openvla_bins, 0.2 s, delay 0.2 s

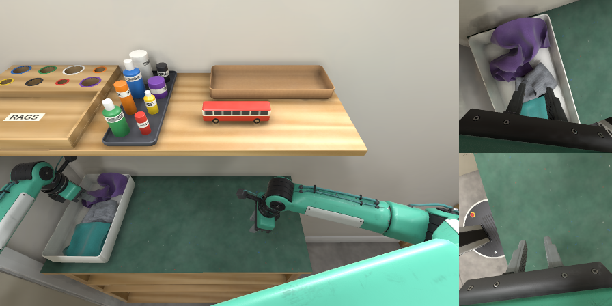R 82 241 751, -26 63 73, 9 -74 66, 31. L -516 155 798, 14 46 88, 88 35 -33, 35. Base. Camera 1689, 0 -66 -75

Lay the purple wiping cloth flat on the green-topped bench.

128 128 128 128 128 128 71 134 125 147 141 146 88 55 128 128 128
